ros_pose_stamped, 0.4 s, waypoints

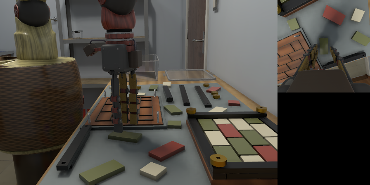R 260 -567 60, 0 -1 -100, -61 -79 0, 48. Camera 140 -1132 268, 26 93 -24, 96 -28 -3
pose: {position: {x: 0.2605, y: -0.5672, z: 0.0598}, orientation: {x: 0.946, y: -0.323, z: 0.003, w: 0.003}}
gripper: {position: 0.0484}

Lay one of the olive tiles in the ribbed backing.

pose: {position: {x: 0.2610, y: -0.5690, z: 0.0385}, orientation: {x: 0.947, y: -0.322, z: 0.003, w: 0.002}}
